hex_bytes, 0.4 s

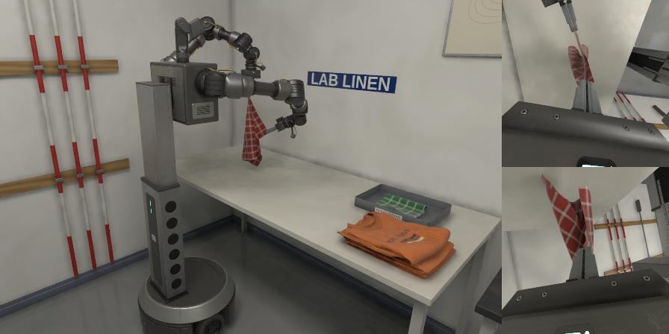R 106 456 1988, -82 47 32, -36 0 -93, 2. L -2 230 2036, -2 100 -5, -78 -5 -62, 1. Base. Camera 736, 0 32 95, 100 -1 0

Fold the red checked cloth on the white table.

8189235B67E3AC27FEFFF86791E8AA8698FA688FFF800800800
